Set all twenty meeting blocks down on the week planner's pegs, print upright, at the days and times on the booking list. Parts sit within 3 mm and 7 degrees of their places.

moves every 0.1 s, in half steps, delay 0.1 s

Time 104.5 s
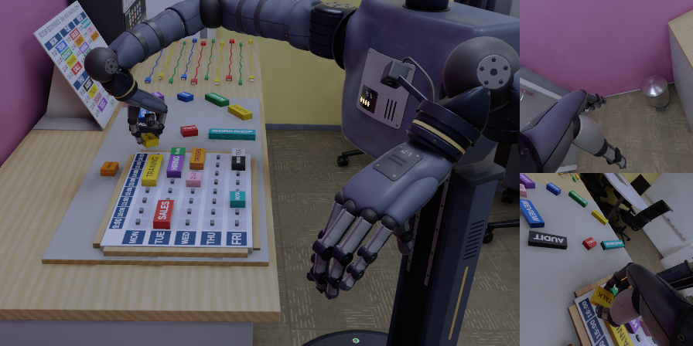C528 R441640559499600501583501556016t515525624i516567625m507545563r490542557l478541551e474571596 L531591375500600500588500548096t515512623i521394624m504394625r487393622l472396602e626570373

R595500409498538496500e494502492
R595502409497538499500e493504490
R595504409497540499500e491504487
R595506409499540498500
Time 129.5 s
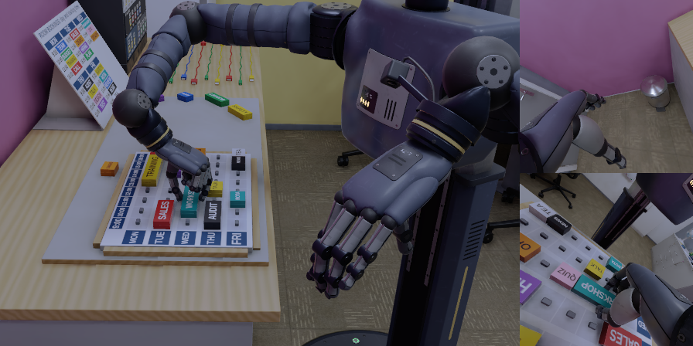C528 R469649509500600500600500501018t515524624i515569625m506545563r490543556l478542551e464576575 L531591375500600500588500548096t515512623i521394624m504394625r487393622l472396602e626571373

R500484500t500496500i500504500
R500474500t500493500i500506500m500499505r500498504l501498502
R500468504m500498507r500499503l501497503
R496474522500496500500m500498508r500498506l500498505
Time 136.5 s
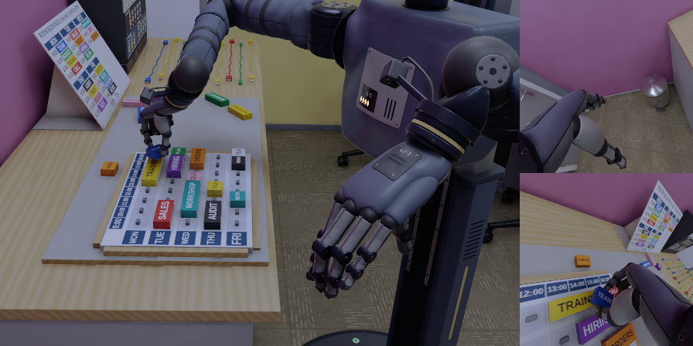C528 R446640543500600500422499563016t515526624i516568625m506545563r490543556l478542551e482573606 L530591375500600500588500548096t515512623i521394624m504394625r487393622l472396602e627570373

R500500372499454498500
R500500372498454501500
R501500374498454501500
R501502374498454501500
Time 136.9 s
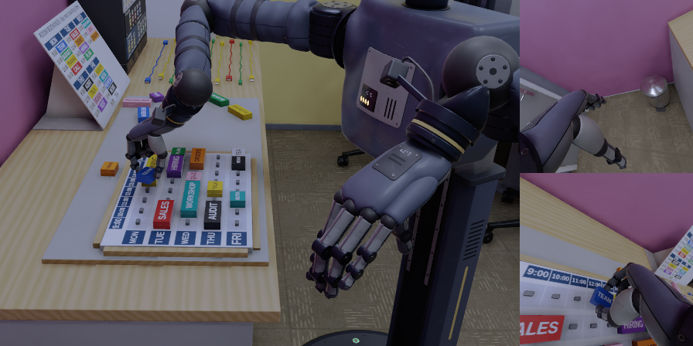C528 R446640514500600500405500532016t515526624i516568625m506545563r490543556l478542551e469573587 L530591375500600500588500548096t515512623i521394624m504394625r487393622l472396602e627570373

R502504376498454501500
R500506399500462500500
R500508428500474500500
R499506462497486499500t502513497
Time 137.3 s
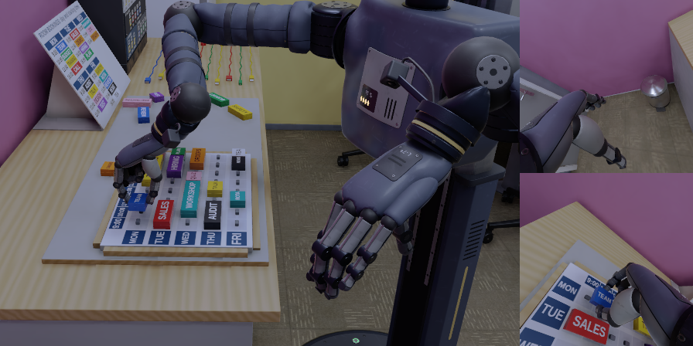C528 R446641490500600501400500501016t515526624i516568625m506545563r490543556l478542551e461574569 L530591375500600500588500548096t515512623i521394624m504394625r487393622l472396602e627570373

hold
hold
hold
R501506502
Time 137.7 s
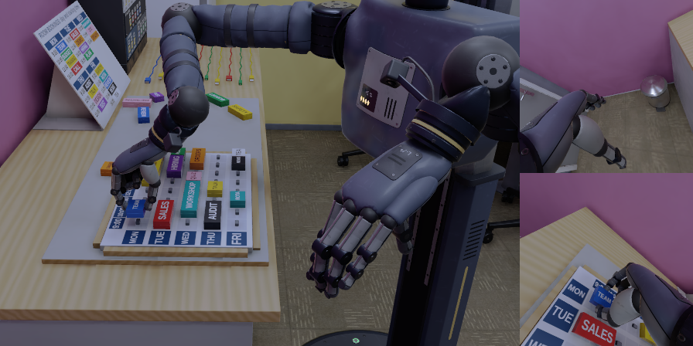C528 R446642487500600500400500498015t516526624i516568625m506545563r490543556l478542551e461575566 L531591376500600500588500548096t515512623i521394624m504394625r487393622l472396602e627570373

R501512502e499496498
R501520502e499502498
R501524502
R500522500
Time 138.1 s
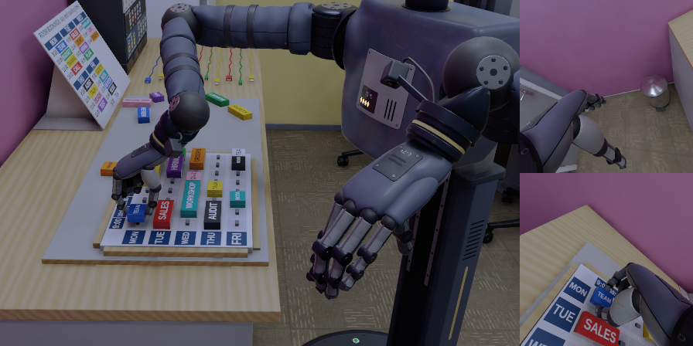C528 R446645487500600500400500498015t516526624i516568625m506545563r490543556l478542551e461575566 L531591375500600500588500548096t515512623i521394624m504394625r487393622l472396602e626570373

R500516500
R500510500
hold
hold
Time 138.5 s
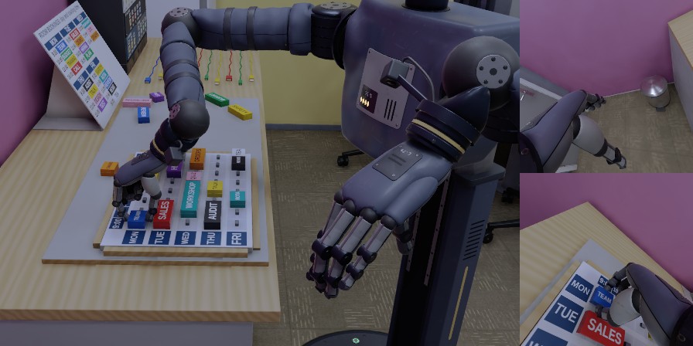C528 R446648487500600500400500498016t516526624i516568625m506545563r490543556l478542551e461577565 L531591375500600500588500548096t515512623i521394624m504394625r487393622l472396602e626570373

Rt501510498i501491498
R500502500t500503499i500497499
Rt500499500i500501500
R501498502t500498500i500502500
R501492502t500497500i500503500
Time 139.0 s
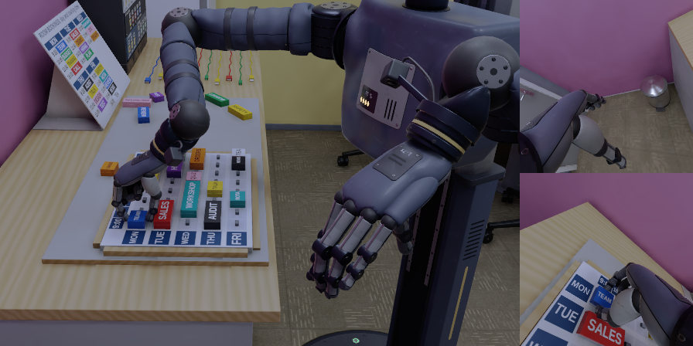C528 R446648487500600500400500498017t516525624i515569625m506545563r490543556l478542551e461577565 L531591375500600500588500548096t515512623i521394624m504394625r487393622l472396602e626570373

R500484500
R500474500
R499470503m500499504r500499502l500499501
R491476518t500499500i500501500m500500506r500498506l501498505
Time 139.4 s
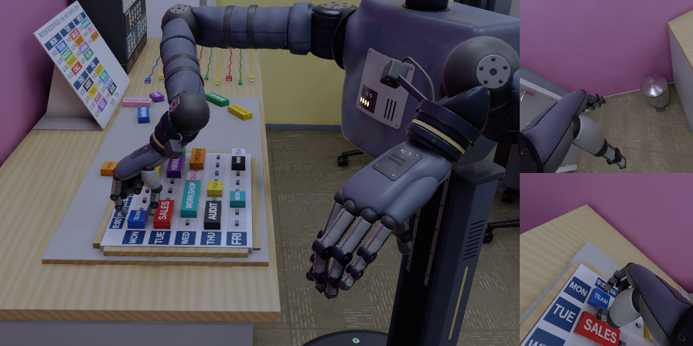C528 R446644487500600500400500498021t516522624i515572625m506545563r490543556l478542551e461576566 L531591375500600500588500548096t515512623i521394624m504394625r487393622l472396602e626570373

R480484539m500500506r500499504l500499504
R466490571500502500500m500500506r500497504l501498504
R454494600m500499505r500498504l501498503
R448498609500502500500l501499503
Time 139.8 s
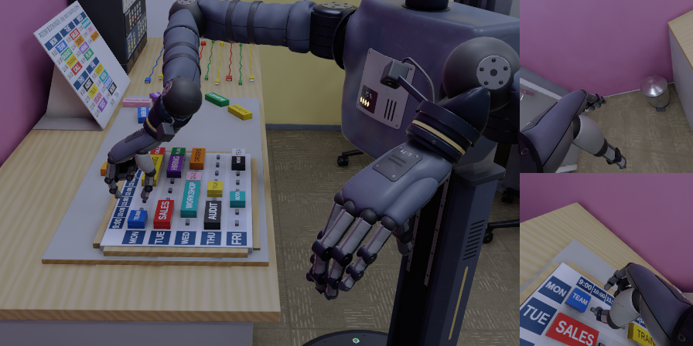C528 R440641499500600500400500499022t516522624i515573625m506544572r490540562l478539556e463573575 L530591375500600500588500548096t515512623i521394624m504394625r487393622l472396602e626570373

R448498609500504500500
R447500608m500500501r500500502l500500501
R447500608500502500500r500501502l500500501e553490578
R448506609500504500500l500500501
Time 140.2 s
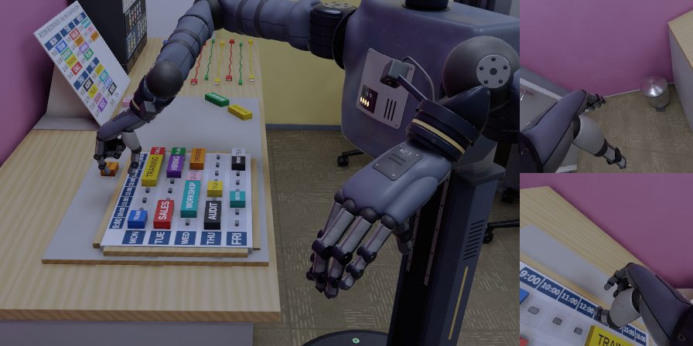C528 R429641523500600500400500500021t515522624i515573625m506543574r490539565l479539558e475573597 L530591375500600500588500548096t515512623i521394624m504394625r487393622l472396602e627570373

R451514606
R460520585500502500500
R472520559501502502500
R486512530
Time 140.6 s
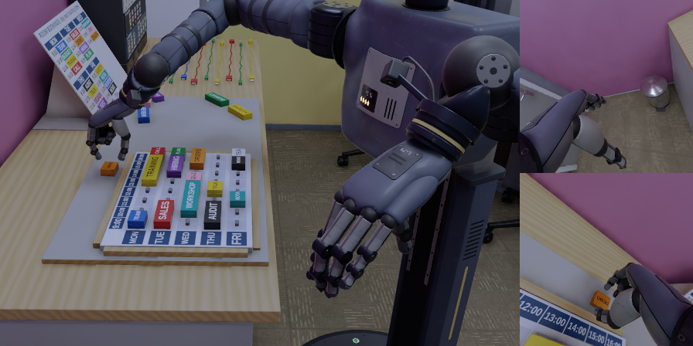C528 R419644544500600500400500503021t515522624i515573625m506543574r490540566l479539559e485572609 L531591376500600500588500548096t515512623i521394624m504394625r487393622l472396602e627570373

hold
hold
hold
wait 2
R499516498t500499500
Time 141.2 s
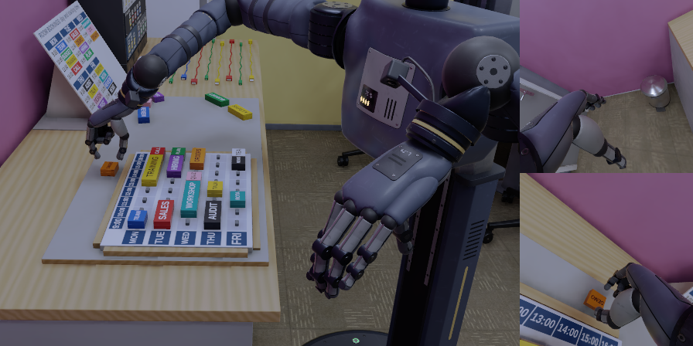C528 R418645547500600500400500503021t515522624i515573625m506543574r490540566l479539559e487573610 L531591375500600500588500548096t515512623i521394624m504394625r487393622l472396602e627570373

R501530497
R500524500
R498512501
hold
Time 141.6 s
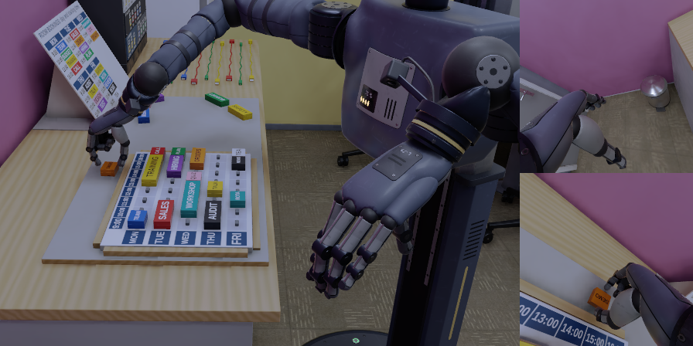C528 R418649546500600500400500503022t515521624i515573625m506543574r490540566l479539559e486573609 L530591375500600500588500548096t515512623i521394624m504394625r487393622l472396602e627570373

R498500501
R496500500
R491500500
R495500498
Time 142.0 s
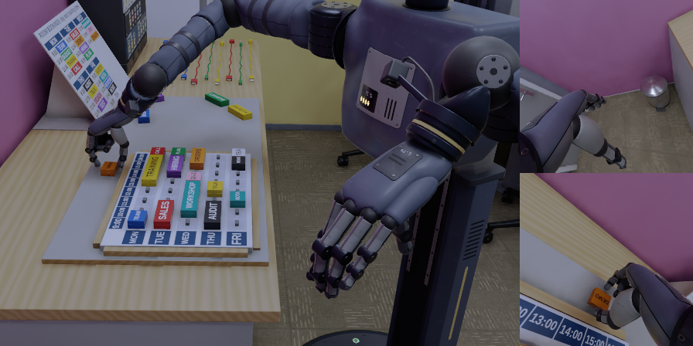C528 R418650546500600500400500503022t515521624i515573625m506543574r490540566l479539559e485573609 L531591375500600500588500548096t515512623i521394624m504394625r487393622l472396602e627570373

R500502500
R503508501
R503512501
hold
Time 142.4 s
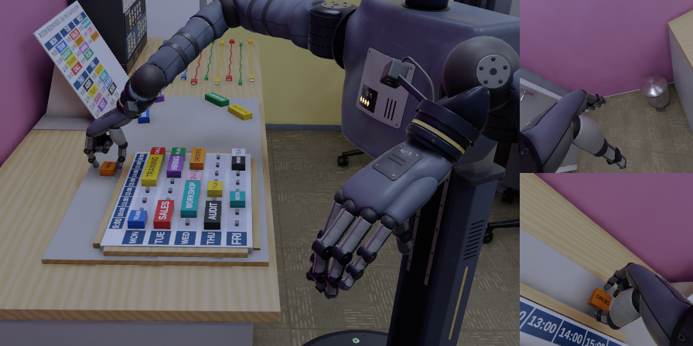C528 R417651546500600500400500503022t515521624i515573625m506543574r490540566l479539559e485574608 L531591375500600500588500548096t515512623i521394624m504394625r487393622l472396602e627570373

hold
R500500500
hold
Rt500503500i500497500
Rt500504500i500496500
hold
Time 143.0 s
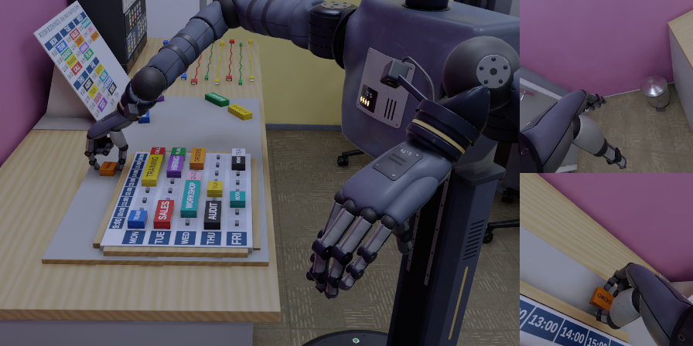C528 R417652546500600500400500503020t515522624i515571625m506543574r490540566l479539559e485574608 L531591375500600500588500548096t515512623i521394624m504394625r487393622l472396602e627570373

Rt500503500i500496500
Ri500496500
Rt500499500i500499500
Rt500505499i501495499m500500499r500500499
Rt500511498i501490497m500500497r500500497l501501498
R500496500t501514497i502487497
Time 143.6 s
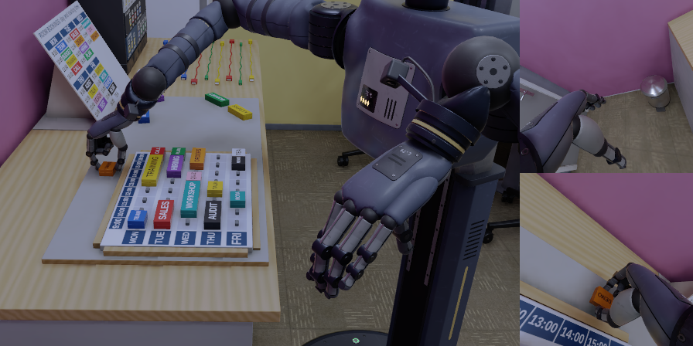C528 R417652546500600500400500503017t515524624i516568625m506543574r490540566l479539559e485574608 L530591375500600500588500548096t515512623i521394624m504394625r487393622l472396602e627570373

R500476500i501488497m500500497r500500497l501501497
R502454499500502500500t501513497i501487497m500500497r500500497
R508452494500516500500m500500497r500500497l500500498
R515460486500532500500m500500497r500500497l500500498
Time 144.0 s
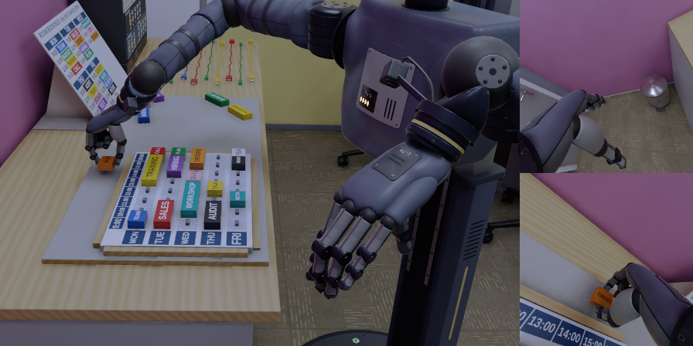C528 R417647546500600500400500504015t515525624i515567625m506543570r490540562l479540556e486573609 L530591375500600500588500548096t515512623i521394624m504394625r487393622l472396602e627570373

R527474473499558498500
R536484464499580498500m500500497r500501497l500501498e441492438
R541492461500590500500
R541498461502592499500m500500497r500501498l500501498
